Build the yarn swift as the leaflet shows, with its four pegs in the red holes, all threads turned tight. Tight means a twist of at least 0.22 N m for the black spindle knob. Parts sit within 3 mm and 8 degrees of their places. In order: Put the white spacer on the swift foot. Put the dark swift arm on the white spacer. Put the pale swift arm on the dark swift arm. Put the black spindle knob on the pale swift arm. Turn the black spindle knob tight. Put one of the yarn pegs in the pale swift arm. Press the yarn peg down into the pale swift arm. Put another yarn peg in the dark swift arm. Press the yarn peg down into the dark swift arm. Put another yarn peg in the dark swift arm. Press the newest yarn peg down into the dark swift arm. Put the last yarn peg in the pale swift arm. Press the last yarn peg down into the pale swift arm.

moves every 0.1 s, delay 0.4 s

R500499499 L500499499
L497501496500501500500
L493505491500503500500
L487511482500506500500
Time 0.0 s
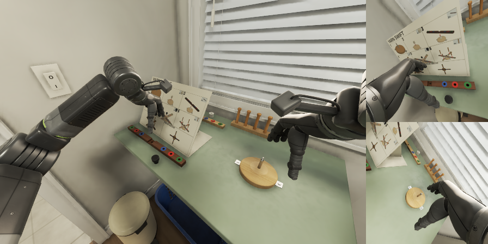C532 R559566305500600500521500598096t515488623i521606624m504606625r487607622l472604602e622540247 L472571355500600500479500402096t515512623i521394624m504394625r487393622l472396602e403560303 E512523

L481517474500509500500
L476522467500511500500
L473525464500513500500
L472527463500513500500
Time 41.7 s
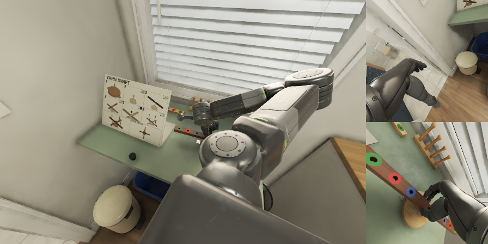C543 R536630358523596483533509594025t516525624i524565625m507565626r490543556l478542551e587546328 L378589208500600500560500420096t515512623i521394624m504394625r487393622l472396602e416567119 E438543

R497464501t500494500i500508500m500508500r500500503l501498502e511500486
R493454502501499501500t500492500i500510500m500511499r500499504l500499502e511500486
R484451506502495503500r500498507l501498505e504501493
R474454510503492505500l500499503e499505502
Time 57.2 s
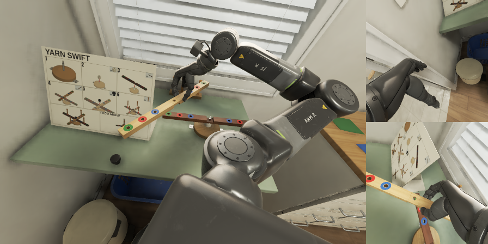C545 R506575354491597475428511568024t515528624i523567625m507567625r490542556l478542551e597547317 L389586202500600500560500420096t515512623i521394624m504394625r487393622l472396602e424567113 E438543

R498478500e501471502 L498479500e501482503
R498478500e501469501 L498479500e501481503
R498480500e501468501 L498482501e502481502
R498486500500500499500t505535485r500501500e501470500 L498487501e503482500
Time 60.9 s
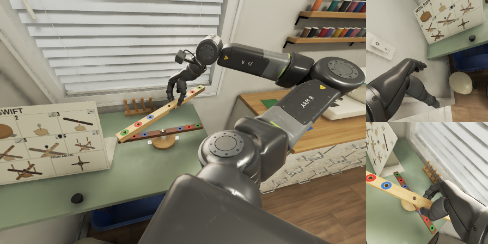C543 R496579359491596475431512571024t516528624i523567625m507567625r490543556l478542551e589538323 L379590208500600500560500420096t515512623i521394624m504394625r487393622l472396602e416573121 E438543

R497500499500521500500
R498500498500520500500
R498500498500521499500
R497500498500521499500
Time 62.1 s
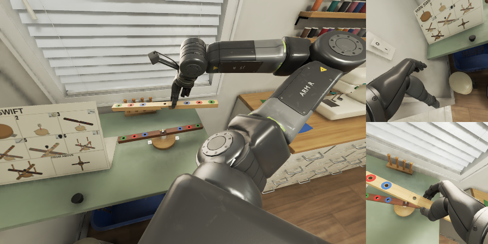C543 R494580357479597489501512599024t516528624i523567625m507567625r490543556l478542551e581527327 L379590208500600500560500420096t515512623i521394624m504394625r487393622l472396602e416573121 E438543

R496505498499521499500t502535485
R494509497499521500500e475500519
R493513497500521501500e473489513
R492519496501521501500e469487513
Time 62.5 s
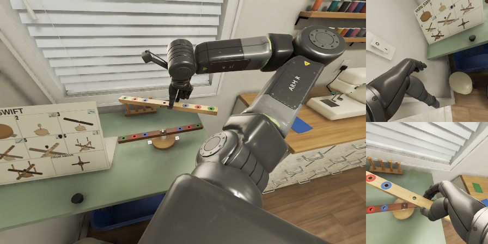C543 R493581357478597496531511594024t516528624i523567625m507567625r490543556l478542551e574526334 L379590208500600500560500420096t515512623i521394624m504394625r487393622l472396602e416573121 E438543

R490522495501520501500e466492515
R489526495500520501500
R489527495500520501500
R489527495501521501500
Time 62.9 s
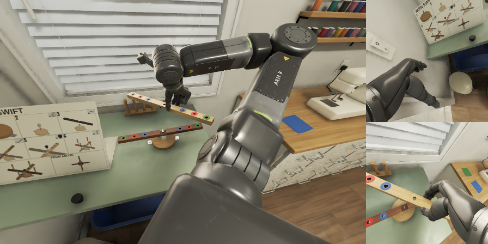C543 R491584356478597502557512581024t515528624i523567625m507567625r490543556l478542551e565525341 L379590208500600500560500420096t515512623i521394624m504394625r487393622l472396602e416573121 E438543

R489527495501521501500
R489527494501520501500
R490527495501520501500
R491530495501518501500
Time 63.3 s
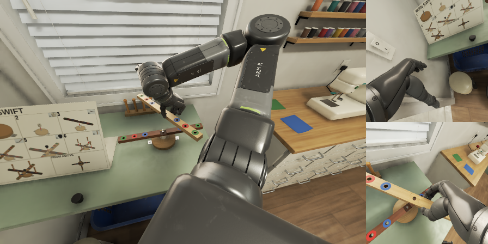C543 R488594354478597509577511563024t515528624i523567625m507567625r490543556l478542551e551522347 L379590208500600500560500420096t515512623i521394624m504394625r487393622l472396602e416573121 E438543

R492533496501516501500
R495529498501510501500
R498521499
R500512500
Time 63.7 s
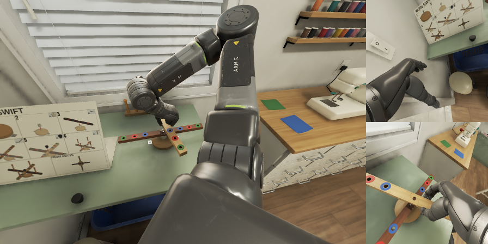C543 R484605352481597516591511539024t515528624i523567625m507567625r490543556l478542551e534519350 L379590208500600500560500420096t515512623i521394624m504394625r487393622l472396602e416573121 E438543

R501505500
R501501500
hold
hold
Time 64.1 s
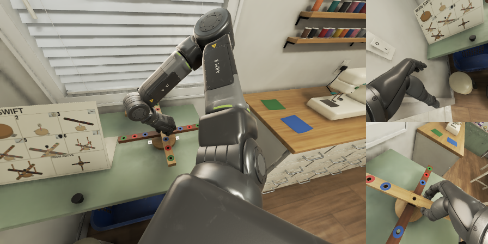C543 R482617351483596520596511525024t515528624i523567625m507567625r490543556l478542551e522522352 L379590208501600500560500420096t515512623i521394624m504394625r487393622l472396602e416573121 E438543

hold
Rt504535485
hold
R500499500
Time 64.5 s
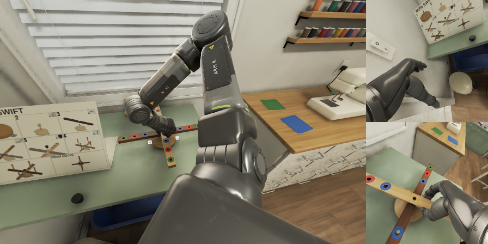C543 R481618351483596520596512525024t515528624i523567625m507567625r490543556l478542551e521523353 L379590208501600500560500420096t515512623i521394624m504394625r487393622l472396602e416573121 E438543

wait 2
R500501500502502499500
R500504499503503498500
R500507498
R500507499501501499500
R500507500
R500506500
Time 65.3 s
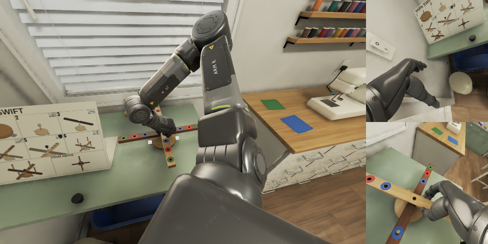C543 R481619352483596521596511525024t515528624i523567625m507567625r490543556l478542551e521522353 L379590208501600500560500420096t515512623i521394624m504394625r487393622l472396602e416573121 E438543

R500504500
R501502500
hold
hold
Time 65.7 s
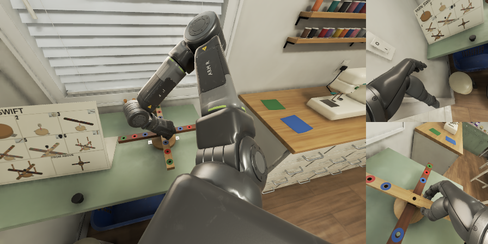C543 R482622351486596523597509523024t515528624i523567625m507567625r490543556l478542551e516523353 L379590208501600500560500420096t515512623i521394624m504394625r487393622l472396602e416573121 E438543

R500504501497500497500
R500506501495500494500
R500506501495500494500
R500505502t506535485m498481491
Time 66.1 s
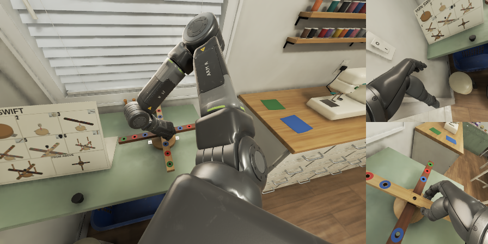C543 R481623351485596524597509523024t515528624i524566625m507567625r490543556l478542551e516524353 L379590208501600500560500420096t515512623i521394624m504394625r487393622l472396602e416573121 E438543

R501505502
R502505502
R502506502500500499500
R501507502
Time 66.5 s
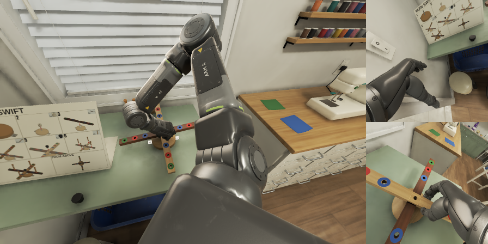C543 R481623351489597520597506523024t514528624i524566625m507567625r490543556l478542551e513524353 L379590208501600500560500420096t515512623i521394624m504394625r487393622l472396602e416573121 E438543

R501508502501500499500
R501508502501500500500
R501508502
R501508503
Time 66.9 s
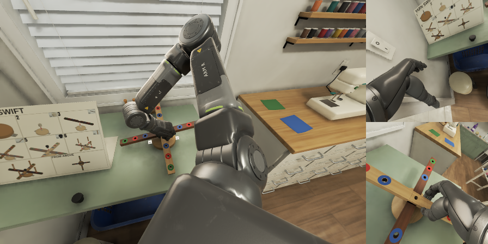C543 R481624351490598519597505523023t514528624i523566625m506567625r490543556l478542551e513525353 L379590208501600500560500420096t515512623i521394624m504394625r487393622l472396602e416573121 E438543

R501508503
Rt505536484i498482494m499482492
R501508502
hold
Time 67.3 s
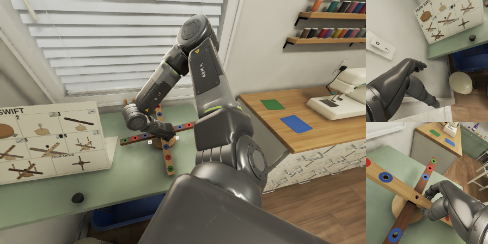C543 R481625352490597521597505523023t515528624i523566625m506567625r490543556l478542551e512525354 L379590208501600500560500420096t515512623i521394624m504394625r487393622l472396602e416573121 E438543

hold
R501504502
R501500502
R501495502
R501491502
R501491501
R501493500
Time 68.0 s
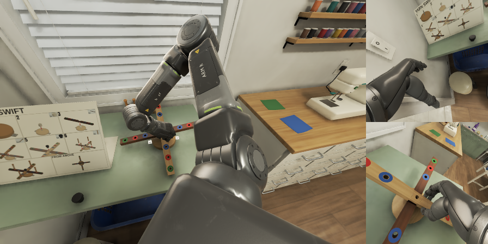C543 R481625352490597521597505523023t514528624i524566625m505567625r490543556l478542551e512525354 L379590208501600500560500420096t515512623i521394624m504394625r487393622l472396602e416573122 E438543

hold
R500498500
hold
hold
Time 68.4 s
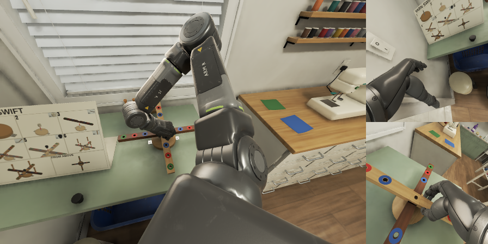C543 R482623351490597520597505523024t515528624i524566625m505567625r490543556l478542551e514524352 L379590208501600500560500420096t515512623i521394624m504394625r487393622l472396602e416573121 E438543

hold
hold
hold
hold
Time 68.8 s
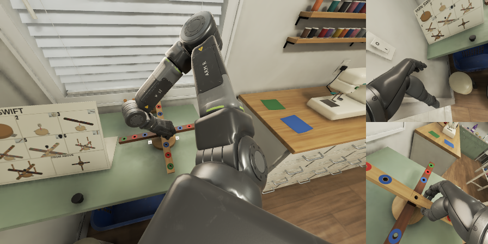C543 R482622351491597520597505523024t515528624i524566625m505567625r490543556l478542551e514523352 L379590208501600500560500420096t515512623i521394624m504394625r487393622l472396602e416573121 E438543

hold
hold
hold
hold
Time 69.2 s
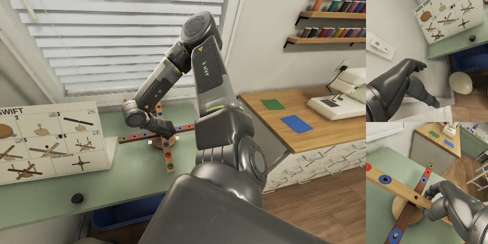C543 R482622351491597520597505523024t515528624i524566625m505567625r490543556l478542551e514523352 L379590208501600500560500420096t515512623i521394624m504394625r487393622l472396602e416573121 E438543

hold
hold
hold
hold
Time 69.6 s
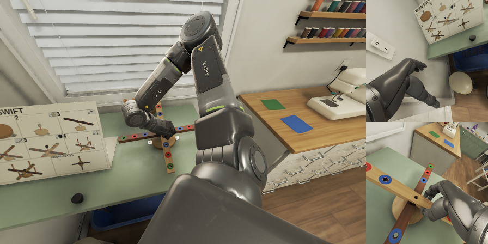C543 R482622351491597520597505523024t515528624i524566625m505567625r490543556l478542551e514523352 L379590208501600500560500420096t515512623i521394624m504394625r487393622l472396602e416573121 E438543

hold
hold
hold
hold
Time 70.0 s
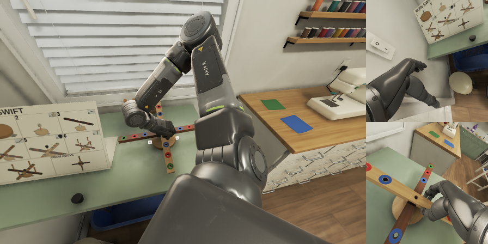C543 R482622351491597520597505523024t515528624i524566625m505567625r490543556l478542551e514523352 L379590208501600500560500420096t515512623i521394624m504394625r487393622l472396602e416573121 E438543

hold
R500498501496501498500
R499496501492501495500
R498495502490502494500
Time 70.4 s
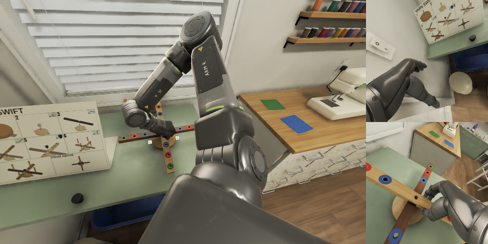C543 R482622351491597520597505523024t515528624i524566625m505567625r490543556l478542551e514523352 L379590208501600500560500420096t515512623i521394624m504394625r487393622l472396602e416573121 E438543

R498495502490502494500
R498496502489502494500
R499496502490501494500
R499497502494501496500
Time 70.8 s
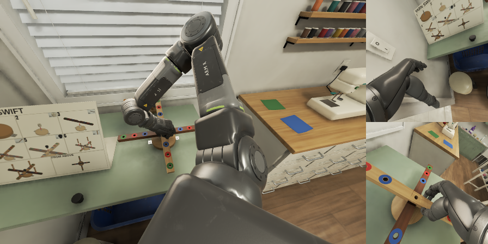C543 R481622351493599515598503522024t515528624i524566625m505567625r490543556l478542551e514524353 L379590208501600500560500420096t515512623i521394624m504394625r487393622l472396602e416573121 E438543

R500498501
R500501500500500500500
R501502500
R501502500
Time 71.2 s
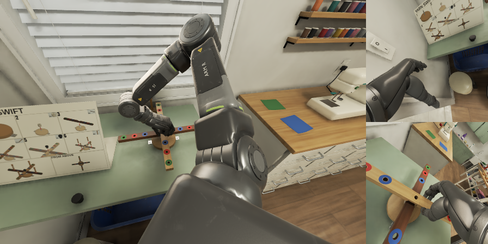C543 R481620352502600501598498520024t515528624i524566625m505567625r490543556l478542551e513525353 L379590208501600500560500420096t515512623i521394624m504394625r487393622l472396602e416573121 E438543

R501501500
hold
hold
hold
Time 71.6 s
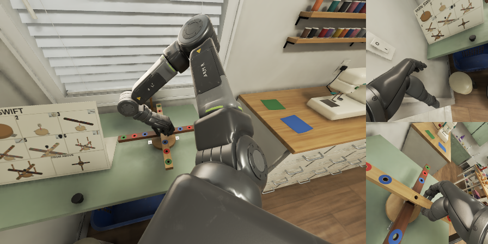C543 R481621352504600499598497519024t515528624i524566625m505567625r490543556l478542551e513525353 L379590208501600500560500420096t515512623i521394624m504394625r487393622l472396602e416573121 E438543

hold
hold
Rt504536484i497481493m500483493
hold
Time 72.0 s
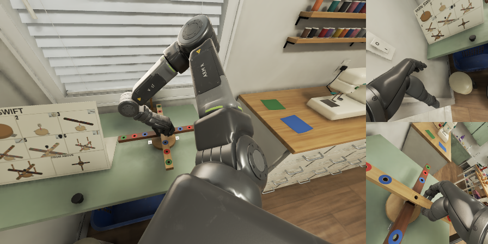C543 R481621352503600499598497519024t515528624i524566625m505567625r490543556l478542551e513525353 L379590208501600500560500420096t515512623i521394624m504394625r487393622l472396602e416573121 E438543

R500499500
R500500499
R499501499
R500502499
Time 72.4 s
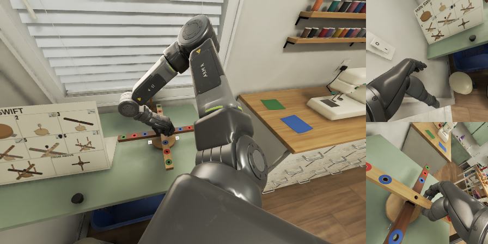C543 R481621352503600499598497519024t515528624i524566625m505567625r490543556l478542551e513525353 L379590208501600500560500420096t515512623i521394624m504394625r487393622l472396602e416573121 E438543

R500503500
R501503500
R500503500
hold
